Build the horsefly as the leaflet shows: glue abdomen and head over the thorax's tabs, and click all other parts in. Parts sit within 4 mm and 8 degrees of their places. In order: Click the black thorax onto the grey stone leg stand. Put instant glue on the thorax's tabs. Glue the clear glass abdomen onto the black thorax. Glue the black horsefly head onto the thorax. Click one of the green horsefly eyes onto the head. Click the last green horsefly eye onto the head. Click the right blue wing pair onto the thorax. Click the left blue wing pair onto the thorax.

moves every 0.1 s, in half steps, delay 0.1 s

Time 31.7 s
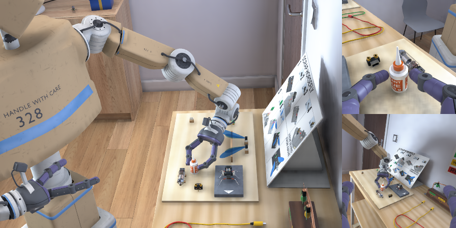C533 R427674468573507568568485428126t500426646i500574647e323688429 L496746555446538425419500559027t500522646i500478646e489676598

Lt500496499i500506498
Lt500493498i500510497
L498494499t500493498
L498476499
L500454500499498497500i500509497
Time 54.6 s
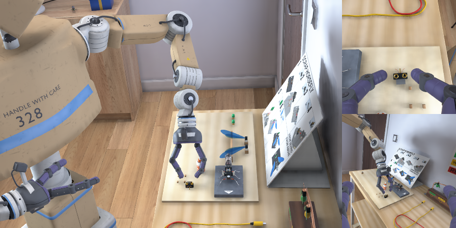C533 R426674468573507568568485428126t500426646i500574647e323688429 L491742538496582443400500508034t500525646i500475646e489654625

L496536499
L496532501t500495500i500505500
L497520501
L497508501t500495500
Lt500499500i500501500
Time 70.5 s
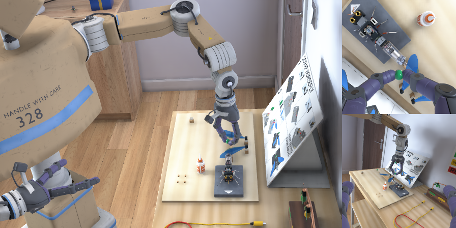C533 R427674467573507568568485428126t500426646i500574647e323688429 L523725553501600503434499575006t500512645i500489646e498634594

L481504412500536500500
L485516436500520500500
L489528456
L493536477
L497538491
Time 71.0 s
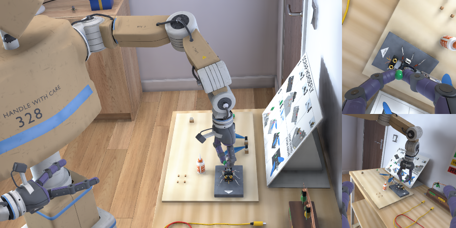C533 R426674467573507568568485428126t500426646i500574647e323688429 L519728530501600503455497589006t500512645i500489646e495636571

L498526499
hold
hold
hold
hold
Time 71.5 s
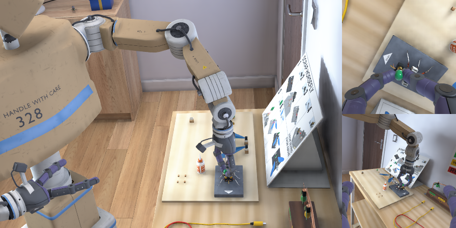C533 R426674467573507568568485428126t500426646i500574647e323688429 L519734529501600503455498589006t500512645i500489646e495639569

L499498504
L500498506
hold
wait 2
L497500503t500479489i500531482
L497506503499500497500t500472483i500539473
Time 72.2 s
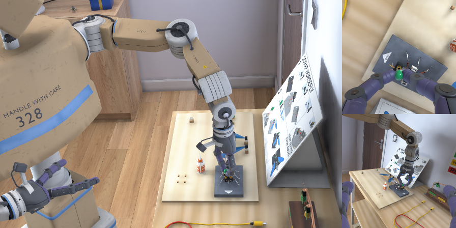C533 R426674467573507568568485428126t500426646i500574647e323688429 L519734529501600503455498589006t500512645i500489646e495639570

L499510504i500540472
L499512504t500472483
L497512503
L497512503
L499510504
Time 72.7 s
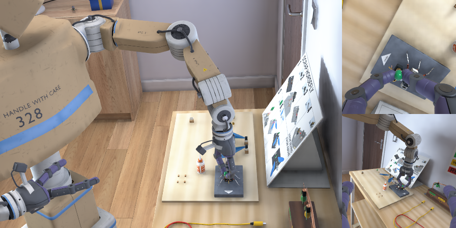C533 R426674467573507568568485428126t500426646i500574647e323688429 L519737529502600502455499589005t500511645i500489646e495641570

L498510506
L498510506
hold
L498510506
L498512506
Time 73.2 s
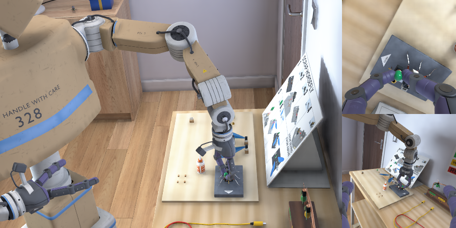C533 R426674467573507568568485428126t500426646i500574647e323688429 L519738529502600502455499589005t500510644i500489645e495642570

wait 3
L498512506
hold
hold
L498506506t500486493i500523489
L498500506t500500499i500501500
Lt500502500i500499500
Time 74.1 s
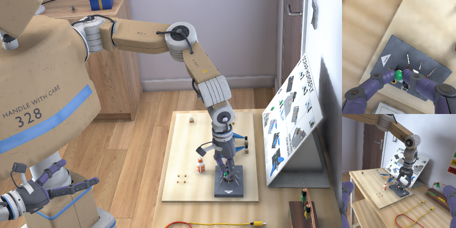C533 R426674467573507568568485428126t500426646i500574647e324688429 L519738529502600502455499589006t500511644i500489645e495642570

L497500508i500499500
L496498505
L498492506
L498472506
L499452508
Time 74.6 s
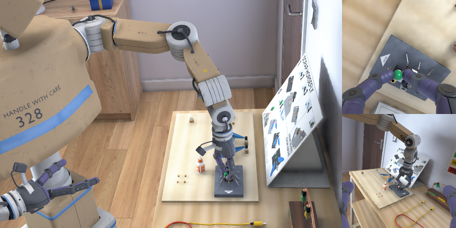C533 R426674467573507568568485428126t500426646i500574647e323688429 L519737530502600502455499589011t500513644i500485646e495642570

L501442528t500499500i500503499
L507444555t500505501i500496500
L513460589501502498500t500506501i500494500
L517478615502502494500t500506501i500494501
L519494628504502493500t500504501
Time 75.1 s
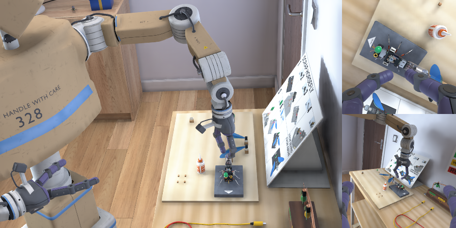C533 R426674467573507568568485428126t500426646i500574647e323688429 L521725544504600502456500590017t500517645i500483646e498634584

L520502631504502493500e496492602
L520508631504502495500
L521508635502502494500
L521508635502502494500
L521510635504502493500
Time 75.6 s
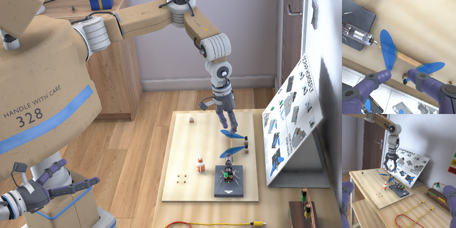C533 R426674467573507568568485428126t500426646i500574647e323688429 L527726579510599504457500590022t500520646i500481647e495633613

L520510631504502493500
L521510629504502493500
L520512631504502493500
L519518628505502491500
L515526613
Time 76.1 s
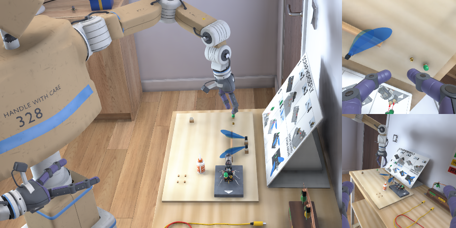C533 R427674468573507568568485428126t500426646i500574647e323688429 L533730614516598507459500591022t500520646i500481647e484638636

L513534589504502495500
L508540551
L503540524
L497526508
hold
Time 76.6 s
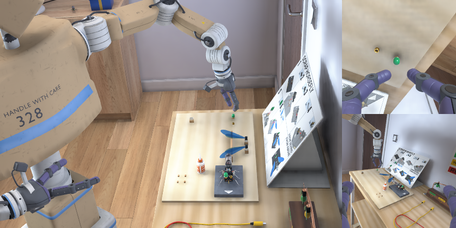C533 R427674468573507568568485428126t500426646i500574647e324688429 L535741631518598509460499592022t500520646i500481647e480641642

hold
hold
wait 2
L497496497
L497496495
hold
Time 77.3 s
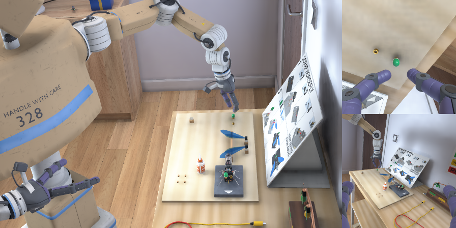C533 R427674468573507568568485428126t500426646i500574647e324688429 L535741630519598509460499592022t500520646i500481647e480642642

hold
hold
L501512498498498499500
L501526498
L501532498e509518484
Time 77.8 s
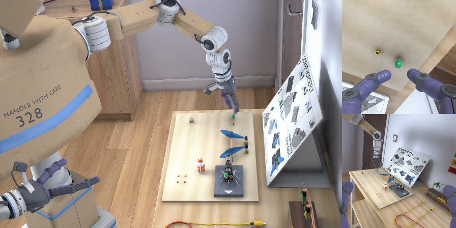C533 R427674468573507568568485428126t500426646i500574647e324688429 L535742630519598508460500592022t500520646i500481647e481642641

L501530498t500495500i500505500
L497520501
L498506499t500495500i500505500
L496500499t500495500i500505500
Lt500496499i500506498
